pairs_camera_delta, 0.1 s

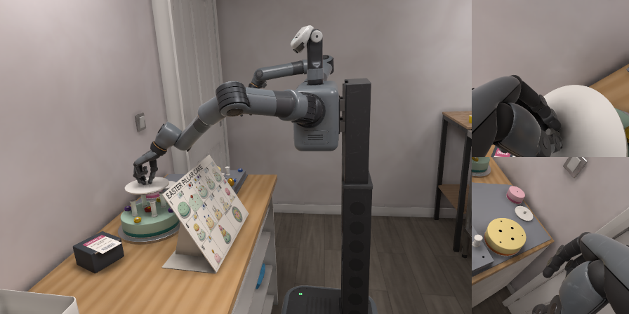R 55 -247 2026, 8 95 29, -98 13 -15, 22, tips 17 20 124, 26 73 125, 6 43 75, -13 40 67. L -352 93 1425, 2 96 27, 100 0 -6, 4, tips 16 -36 123, 24 -56 124, 6 -58 124, -13 -42 57. Base. Camera 671, -8 -95 -29

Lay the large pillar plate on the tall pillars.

R: position x=+0 y=+0 z=+0 grip=+1 thumb thumb_x=+0 thumb_y=+0 thumb_z=+0 index index_x=+0 index_y=+0 index_z=+0 middle middle_x=+0 middle_y=+0 middle_z=+0 ring ring_x=+0 ring_y=+0 ring_z=+0 | L: position x=-3 y=+20 z=-4 rotation rx=-0.1 ry=-0.2 rz=+0.1 grip=-4 thumb thumb_x=+3 thumb_y=-17 thumb_z=-6 index index_x=-1 index_y=+9 index_z=-3 middle middle_x=+0 middle_y=+8 middle_z=-3 ring ring_x=+0 ring_y=+1 ring_z=+0 | base forward=+0 left=+0 turn_left=+0.0
